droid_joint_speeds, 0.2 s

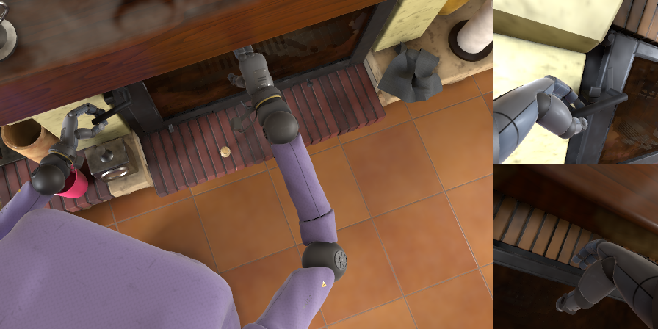R joints 70 22 -51 84 54 -21 19, 723 -14 607, 38 67 -64, 67 28 69, 66, tips 17 -1 106, 26 81 107, 7 81 107. L joints -3 26 -8 125 -22 -34 100, 530 271 442, 70 -47 -54, -67 -69 -27, 9, tips 17 -23 105, 26 -47 107, 7 -47 107. Torso joints 149. Camera 299 -204 1615, 21 7 -98, 36 -93 1

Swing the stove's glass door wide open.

[-0.03, 0.00, 0.03, 0.05, -0.05, -0.04, 0.04, 0.20, 0.000, 0.000, 0.000, 0.000, 0.000, 0.000, 0.000, 0.000, 0.000, 0.00, -0.01, -0.01, 0.02, -0.01, -0.01, -0.01, 1.00, 0.009, -0.069, -0.030, 0.000, 0.045, -0.026, 0.000, 0.022, -0.011, 0.000]
